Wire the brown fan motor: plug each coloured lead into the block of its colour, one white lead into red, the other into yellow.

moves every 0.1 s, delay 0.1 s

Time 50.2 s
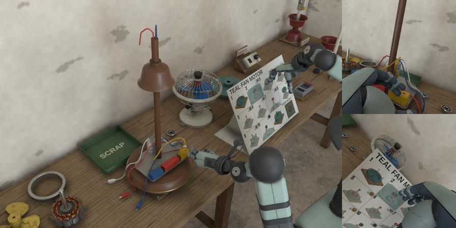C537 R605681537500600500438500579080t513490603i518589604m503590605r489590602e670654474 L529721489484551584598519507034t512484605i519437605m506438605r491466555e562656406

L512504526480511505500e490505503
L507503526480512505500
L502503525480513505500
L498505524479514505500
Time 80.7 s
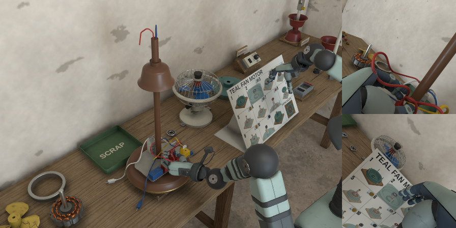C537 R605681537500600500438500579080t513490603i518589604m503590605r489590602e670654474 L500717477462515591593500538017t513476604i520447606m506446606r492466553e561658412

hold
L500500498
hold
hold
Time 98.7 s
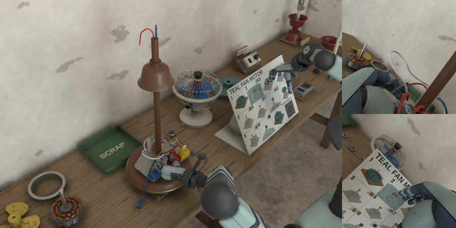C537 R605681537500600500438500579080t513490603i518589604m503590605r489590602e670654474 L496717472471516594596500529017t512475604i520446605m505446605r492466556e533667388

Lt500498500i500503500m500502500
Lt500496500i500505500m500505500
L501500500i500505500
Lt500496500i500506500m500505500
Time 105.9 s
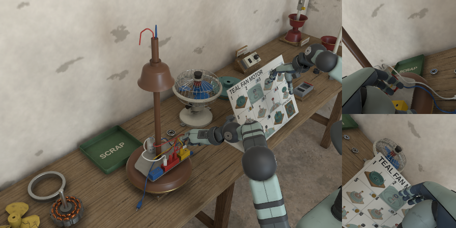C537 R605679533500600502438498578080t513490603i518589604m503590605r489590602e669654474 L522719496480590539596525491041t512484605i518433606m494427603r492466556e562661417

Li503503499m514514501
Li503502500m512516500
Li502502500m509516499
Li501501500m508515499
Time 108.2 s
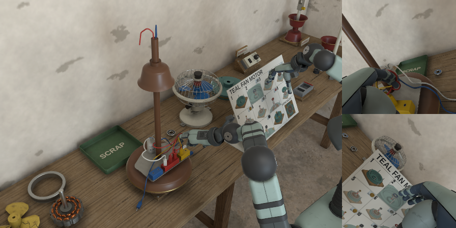C537 R604681536500600500438500578080t513490603i518589604m503590605r489590602e669654474 L521717492481589541597524491081t513509604i520405602m510416606r492466556e560657408

L499489491i500507503m500487497
L499489491i500507503m499487497
L500490490i500508503m498487497
L501491490i500509503m497487496
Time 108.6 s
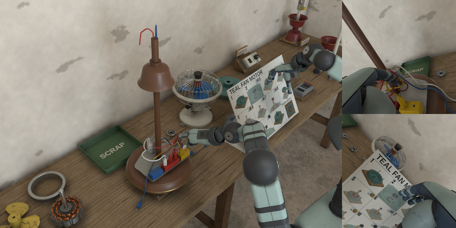C537 R604681536500600500438500578080t513490603i518589604m503590605r489590602e669654474 L521712489481589541597524491081t513510603i520406602m510413606r492466556e560655403

L501490491i500510504m496487496
L501491492i500512504m496487496
L502492493i500513504
L501494495i501515505
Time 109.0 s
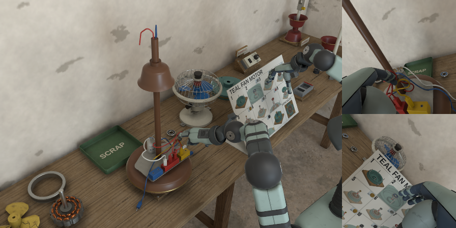C537 R604681536500600500438500578080t513490603i518589604m503590605r489590602e669654474 L521708485481589541597525491081t513510603i519405602m509412605r492466556e561654399

Li501515505m496486496
L500499498i501516505m495486496
Li501517505m494486496
Li502518505m494485496
Li502518505m493484496
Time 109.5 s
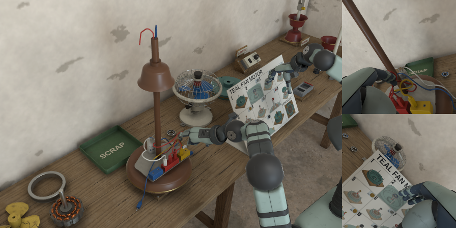C537 R604681536500600500438500578080t513490603i518589604m503590605r489590602e669654474 L521707485481589541597524491081t513510603i519408603m507413605r492466556e561654399

Li502518505m493484496
L500500499i502518505m492484496
L500501499i503518505m492484496
Li503518505m492483496
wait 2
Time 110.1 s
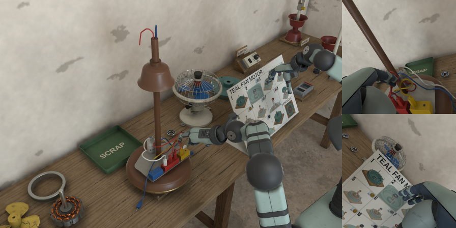C537 R604681536500600500438500578080t513490603i518589604m503590605r489590602e669654474 L521708485481589541597524491081t513510603i520415606m504410606r492466556e561654399

Li502512503m495485495
hold
Li502510502
Lm496485494
Li502508502
hold
Li501506502
Li501505501m497485495
hold
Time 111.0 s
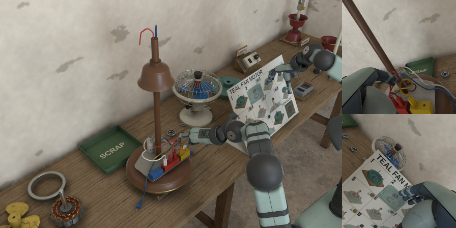C537 R604681536500600500438500578080t513490603i518589604m503590605r489590602e669654474 L521708485481589541597524491081t513510603i521413605m504408604r492466556e561654399

Li501506502m497488496
Lm497490497
Li501507502m498491497
Lm498492498
Lm498493498
L500498498i500507502m498494499
L499497496m498495499
L499497494m499495499
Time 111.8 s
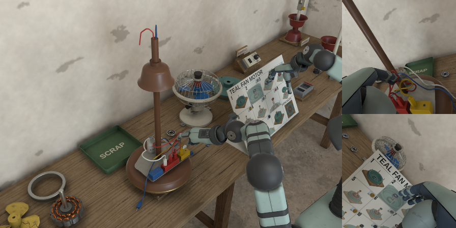C537 R604681536500600500438500578080t513490603i518589604m503590605r489590602e669654474 L521707484481589541597525491081t513510603i521412605m505406604r492466556e561653398

L500497494m499496499
L500496495m499497499
L500496495i500505501
L500497495i500504501m499497499e496500497
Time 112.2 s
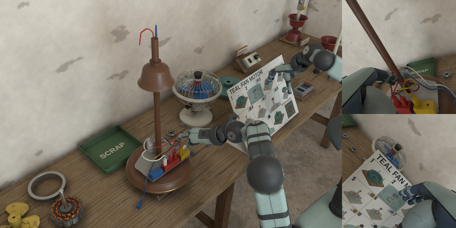C537 R604681536500600500438500578080t513490603i518589604m503590605r489590602e669654474 L521706482481589541597524491081t513510603i520413605m505408605r492466556e561653396

L500497495i500503501m499497499e493501498
L500497495i500502500m499498499e492502498
L500496494i500502500e493502497
L500496495i500501500m500498500e495501498
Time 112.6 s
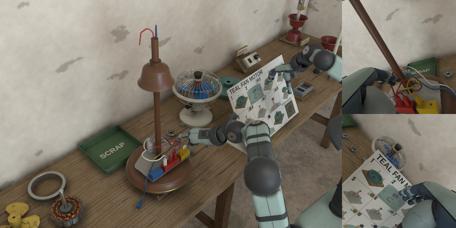C537 R604681536500600500438500578080t513490603i518589604m503590605r489590602e669654474 L521705481481589541597524491081t513510603i520414605m504409605r492466556e558654394

L500496497m500498500
L501496498
L501495497i499502500
L500495497i499503500m501499499
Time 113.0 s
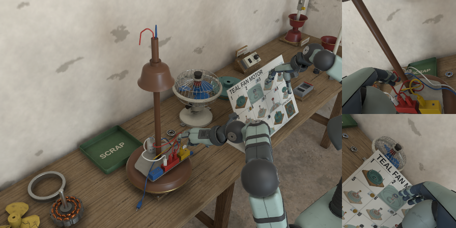C537 R604681536500600500438500578080t513490603i518589604m503590605r489590602e669654474 L521704480481589541597524491081t513510603i520414605m504409605r492466556e557653393

L500495497i499504501
L501495497i499504501
L501495497i499504501
L501499499i499504501m502497500
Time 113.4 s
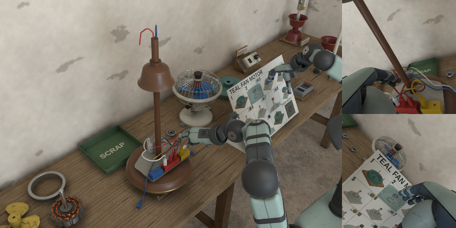C537 R604681536500600500438500578080t513490603i518589604m503590605r489590602e669654474 L521703479482589541597524491081t513510603i519417606m504412605r492466556e557653392

Li500504501m502496499
Li500504501m502495499
Li500504501
Li500504501m501494499
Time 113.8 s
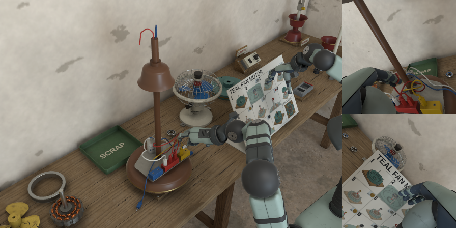C537 R604681536500600500438500578080t513490603i518589604m503590605r489590602e669654474 L521703479482589541597524491081t513511603i520418606m506412606r492466556e557653393

hold
L501499499
Lm500494499
Lm500493498
hold
Lt504498501i500491497m499498499
Lt527481502i501484494m499492499r500501505
Lt547455492i502476489m499481495r499495526
Lt546432475i502470480m500472490r496461544
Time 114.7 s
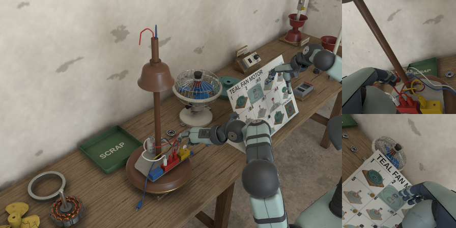C537 R604681536500600500438500578080t513490603i518589604m503590605r489590602e669654474 L521703479481589541597524491081t528502605i520407602m504408605r492467559e557653393

Lt516424461i502479483m499472487r494417525
Lt488440465i501488488m499480488r495422505
Li501495495m500485489
Lt489487491i501499500m501493494r499486490
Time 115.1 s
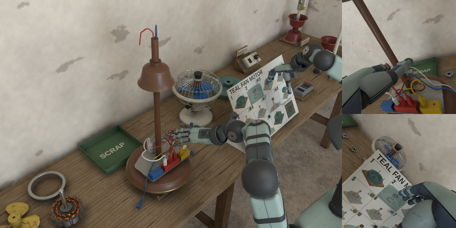C537 R604681536500600500438500578080t513490603i518589604m503590605r489590602e669654474 L521704479482589541597523491026t556422568i522383585m502384598r486390593e557653393

Lt495499502i502505505m501514506r500505503
Lt495508510i503512511m502560504r502545514
Lt488514514i502520514m502580472r505579492
Lt482515512i502516510m501564453r506574459
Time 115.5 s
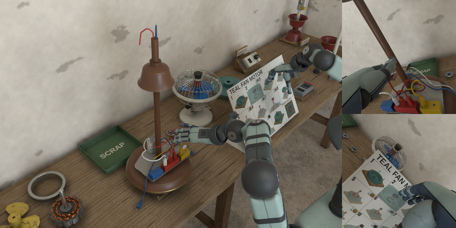C537 R604680536500600500438500578080t513490603i518589604m503590605r489590602e669653474 L521703479482589542597524492001t545419570i524389591m504421606r487410601e557653393

Lt484511507i501509505m501527456r504542452
Lt490507502i500507504
Lt497503500i500506503r500500490
Lt499502500m500499495r500500495
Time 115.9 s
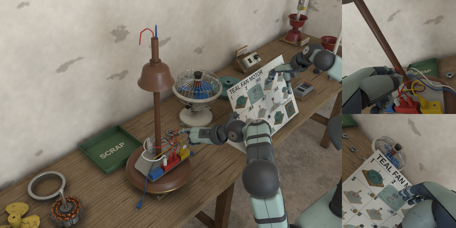C537 R604681536500600500438500578080t513490603i518589604m503590605r489590602e669654474 L521703479481589541597524491000t528432579i524404600m505467558r492470554e558653393

L502499498t500502500r500499496
L504498496r500499497
L507497494
L511496494
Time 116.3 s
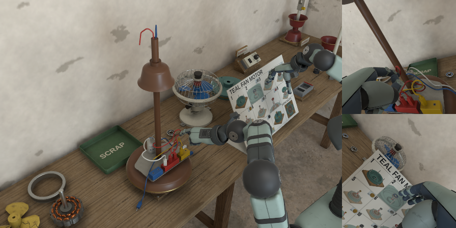C537 R604681536500600500438500578080t513490603i518589604m503590605r489590602e669654474 L522702478481589541597525492000t528434579i524407602m505466554r492469550e558653392

L514497497
L516499499
L515501500
L511500501
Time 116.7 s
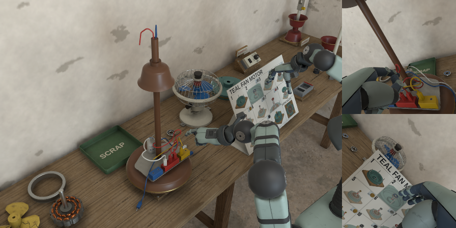C537 R604681536500600500438500578080t513490603i518589604m503590605r489590602e669654474 L528702478481589541597525491000t528434579i524407602m505466554r492469550e562652392

L506500500
hold
hold
L500499499
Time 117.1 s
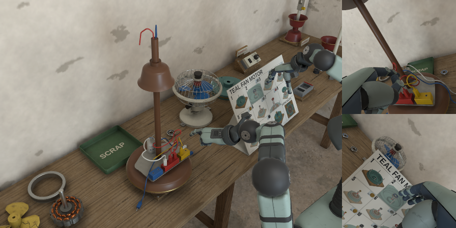C537 R604681536500600500438500578080t513490603i518589604m503590605r489590602e669654474 L531702478481589541597524491000t528434579i524407602m505466554r492469550e563652392

hold
Lt500502502
Lt499513513i498501501m500502510
Lt494540527i497502502m499493533r500499502
Lt490563524i496503502m500465548r500499503
Lt488562512m500445540r500499504
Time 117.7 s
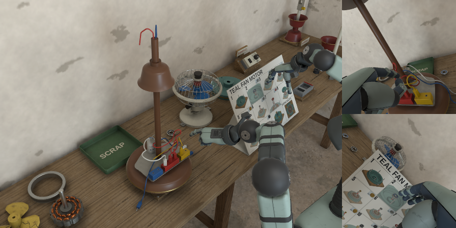C537 R604681536500600500438500578080t513490603i518589604m503590605r489590602e669654474 L531702478481589541597524491006t526455599i522408603m506466575r492468551e563652392

Lt489544499m500452520r500499504
Lm502472503r500499503
Lm501489499r500499502
hold
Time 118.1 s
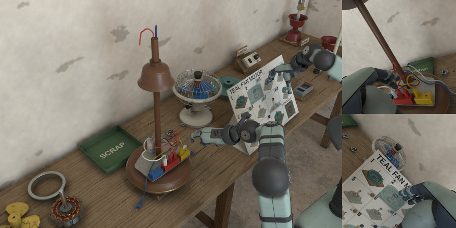C537 R604681536500600500438500578080t513490603i518589604m503590605r489590602e669654474 L531702478481589541597524491081t513509604i520410604m505413606r492467555e563652392

hold
hold
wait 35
L501500500498500499500t500492501i500507501m500503500
L502501502496500497500t500489501i500511501m500507500
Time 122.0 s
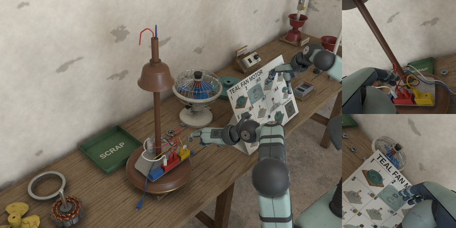C537 R604681536500600500438500578080t513490603i518589604m503590605r489590602e669654474 L531702478482590540597524491081t513509603i520412604m505411605r492467556e563652393

L503504507493501495500t500487501i500512501m500510500
L504507513490502492500t500488500i500511500m500511500
L506511522488504491500t500488500i500511500m500511500
L506514530487506491500t500488500i500511500m500511500
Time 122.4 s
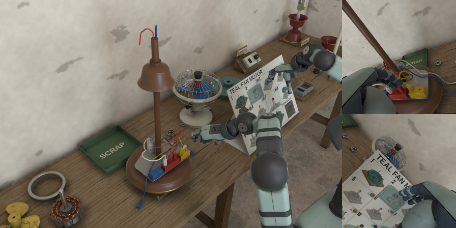C537 R604681536500600501438500578080t513490603i518589604m503590605r489590602e669654474 L533705484493596527598511486056t513494604i520427605m505424605r492467556e564653402

L503516538488510492500t500494500i500506500m500511500
L499516544490513494500t500495500i500505500m500511500
L492516545493516497500t500496500i500505500m500505500
L485516543495519499500i500504500m500504500
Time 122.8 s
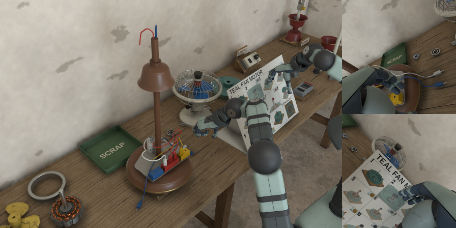C537 R604681536500600500438500578080t513490603i518589604m503590605r489590602e669654474 L532713503506599511594498466038t513486604i520435605m505436605r492467556e565662421

L480520537497520501500t500499500i500501500m500501500
L478526531498520503500t500493499i499503499m500505499r500500498
L479533523499517504500t500501500i499500500m501500500r500499500
L483540515500514503500t500495500i500503500m500503500r500500499
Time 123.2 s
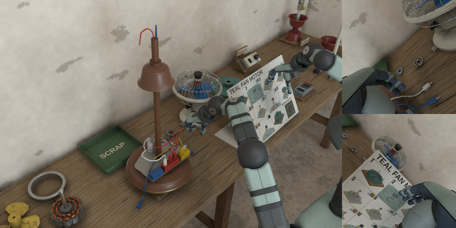C537 R604681536500600500438500578080t513490603i518589604m503590605r489590602e669654474 L523725517505600504581498441030t513481604i519439605m505439605r492466555e559672431

L489546508500511502500t500502501i500499501m500499501r500500501
L494546504501508502500
L498541502501505502500i500499500
L499533500500503501500m500499500
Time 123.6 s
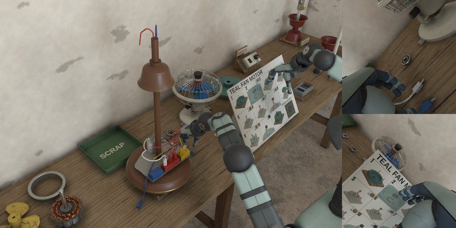C537 R604681536500600500438500578080t513490603i518589604m503590605r489590602e669654474 L519745520503600503572500431032t513483605i519438606m505438606r492466555e551679433

L500522499
L500513498
L500505498
hold
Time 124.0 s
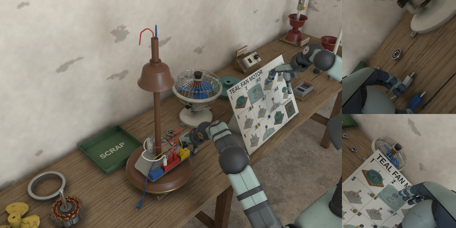C537 R604681536500600500438500578080t513490603i518589604m503590605r489590602e669654474 L519752519503600503571500430033t513483605i520438605m505438605r492466555e549681434

hold
L500502499500501500500t500497500i500501500m500502500
L500505500500502500500t500494500i500504500m500505500
L500508500500502500500m500505500
L500509499501502500500t500494500i500504500m500505500
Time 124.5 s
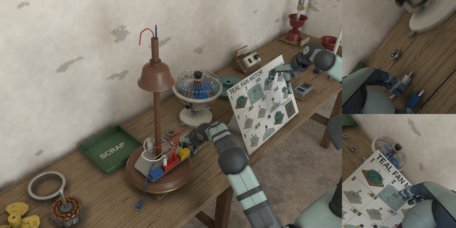C537 R604681536500600500438500578080t513490603i518589604m503590605r489590602e669654474 L519754520503600503570500428027t513480605i520440605m505441606r492466555e549682435

L500507499t500495500i500504500m500506500
L500503499t500495500i500504500m500506500
L501501499t500495500i500504500m500506500
Lt499495500i500505500m500506500
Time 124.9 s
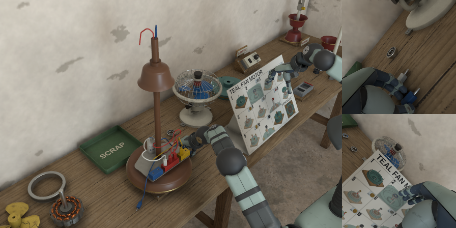C537 R604681536500600500438500578080t513490603i518589604m503590605r489590602e669654474 L519757520503600503569500427015t513474605i520445605m505447606r492466555e548683435

Lt499494500i500505500m500506500
Lt500499499i500505500m500501499
L500500499i500505500m500500499
Lt500492498i500502499m500504498
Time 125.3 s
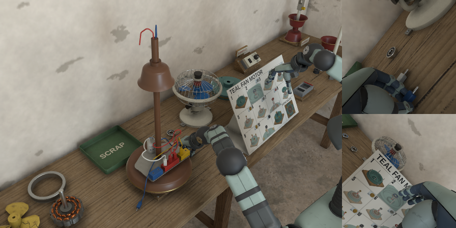C537 R604681536500600500438500578080t513490603i518589604m503590605r489590602e669654474 L519757520503600503569501427010t513472605i520450606m505450606r492466555e548683435

Lt501485496i499503499m500508498r500500498
Lt502479493i499506497m499510496
Lt502480492i499507497r500500497
Li499508497m499511495
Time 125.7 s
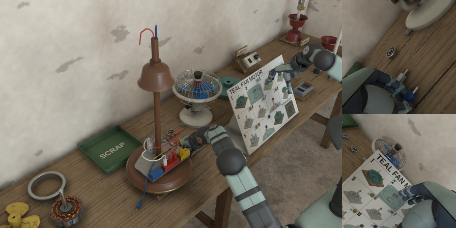C537 R604681536500600500438500578080t513490603i518589604m503590605r489590602e669654474 L519757520503600503569500427007t513470605i520450605m505451606r492466554e548683435

Lt501481493r500500498
Lr500500498
hold
Lm499510495r500500498
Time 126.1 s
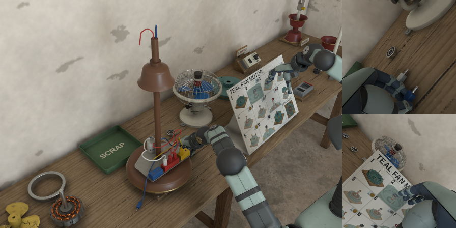C537 R604681536500600500438500578080t513490603i518589604m503590605r489590602e669654474 L519757520503600503569500427007t513470605i520450605m506451606r492466551e548683435

L500499499
L500495499500500501500r500500498
L500489499500501502500
L501481498502504505500
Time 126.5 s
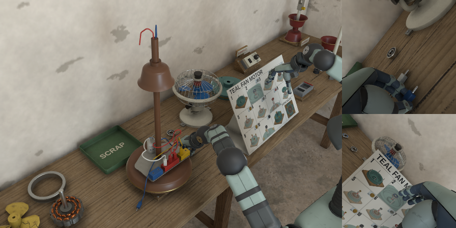C537 R604681536500600500438500578080t513490603i518589604m503590605r489590602e669654474 L519755520501600503568501427007t513470605i520450605m506451606r492466549e549682434

L502475498504506508500r500499499
L502470497505508512500
L502466497506510516500e506482486
L503466497507512519500e506481484
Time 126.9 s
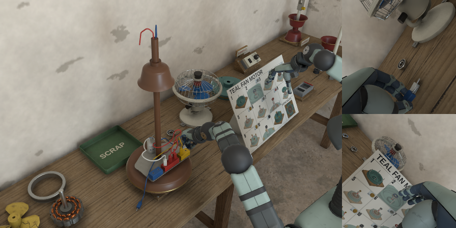C537 R604681536500600500438500578080t513490603i518589604m503590605r489590602e669654474 L519742520484598511557518420007t513470605i520450605m506451606r492465548e551674429

L503468497507513521500r500499499
L503469497508514522500
L503472496508514522500
L502473495508514522500
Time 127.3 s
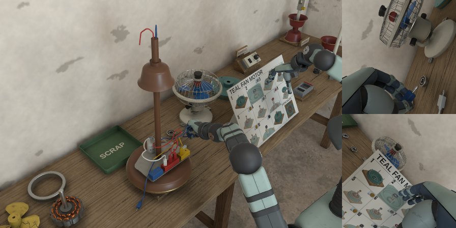C537 R604681536500600500438500578080t513490603i518589604m503590605r489590602e669654474 L520728519456586527529542414007t513470605i520450605m506451606r492464547e555666421

L502473495507513522500
L502475494507513522500
L502477493507513522500
L502479491508512522500
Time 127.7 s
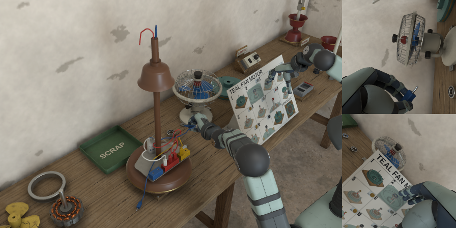C537 R604681536500600500438500578080t513490603i518589604m503590605r489590602e669654474 L520716518438564545494554416007t513470605i520450605m506451606r492464547e557661415

L502481490507512522500
L502482489506512522500
L503484487506511521500
L504487485505510519500
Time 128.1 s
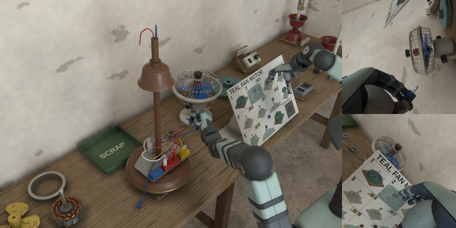C537 R604681536500600500438500578080t513490603i518589604m503590605r489590602e669654474 L521708513430536562461554425007t513470605i520450605m506451606r492464547e558658410

L504488484504509518500
L504489482504508517500
L504491480504508516500
L503493476503507515500
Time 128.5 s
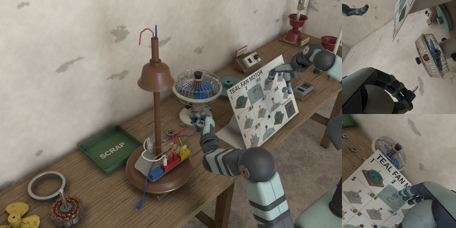C537 R604681536500600500438500578080t513490603i518589604m503590605r489590602e669654474 L523702506432515572440544434007t513470605i520450605m506451606r492464547e557657408

L502493472502506514500
L500492467501506514500
L497492461501506514500e475501470
L492492456500506514500e472502458
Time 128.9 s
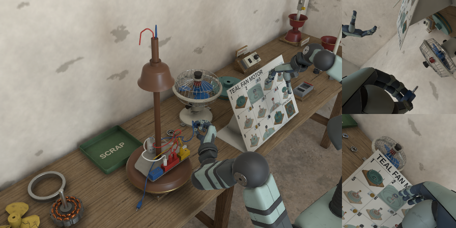C537 R604681536500600500438500578080t513490603i518589604m503590605r489590602e669654474 L523699492437500577426530439007t513470605i520450605m506451606r492464547e551657399

L485492453498505513500e477502449
L478491453497504511500e485502446
L472490455495504509500e497501458
L465489461493504507500e507497482
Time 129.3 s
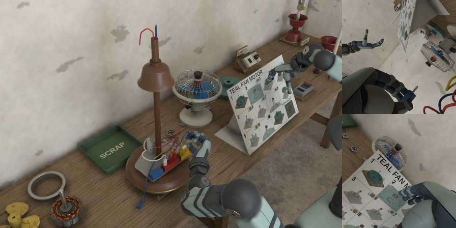C537 R604680536500600501438500578080t513490603i518589604m503590605r489590602e669654474 L514695471443494582419514444007t513470605i520450605m506451606r492464547e545658378

L462490467492503506500e505497497
L466499475492502504500e494503496
L472509482493502503500e484510489
L478522487495501502500e479514492
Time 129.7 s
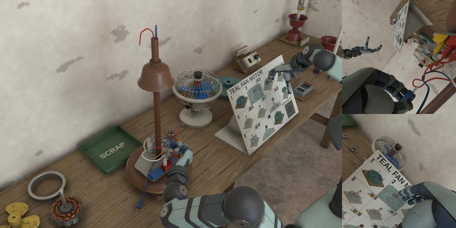C537 R604681536500600500438500578080t513490603i518589604m503590605r489590602e669654474 L499695459447501585416502447007t513470605i520450605m506451606r492464547e544659374

L486532493496501501500e477516495
L491537502e474519498
L493536509e474520505
L493529513
